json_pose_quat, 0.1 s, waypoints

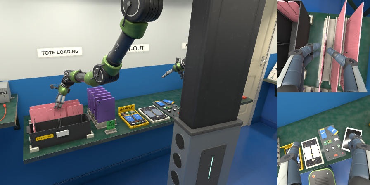R 556 -242 1118, 65 -4 -76, -13 -99 -5, 126, tips 0 -75 146, 12 74 147, -12 74 147. L 613 575 970, -14 44 -89, 99 15 -8, 17, tips 0 18 145, 12 -16 147, -12 -17 147. Base. Camera -648 524 1542, 86 -35 -37, -37 -93 3
{"right": {"position": [0.556, -0.242, 1.118], "rotation": [0.003, -0.935, 0.069, -0.347], "gripper": 0.126, "thumb": [0.000, -0.075, 0.146], "index": [0.012, 0.074, 0.147], "middle": [-0.012, 0.074, 0.147]}, "left": {"position": [0.613, 0.575, 0.970], "rotation": [0.202, -0.642, -0.730, -0.122], "gripper": 0.017, "thumb": [0.000, 0.018, 0.145], "index": [0.012, -0.016, 0.147], "middle": [-0.012, -0.017, 0.147]}, "base": [0.000, 0.000, 0.000]}

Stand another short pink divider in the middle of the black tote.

{"right": {"position": [0.556, -0.241, 1.118], "rotation": [0.005, -0.936, 0.065, -0.346]}, "left": {"position": [0.614, 0.577, 0.946], "rotation": [0.199, -0.647, -0.726, -0.124], "gripper": 0.018, "thumb": [0.000, 0.019, 0.145], "index": [0.012, -0.017, 0.147]}}
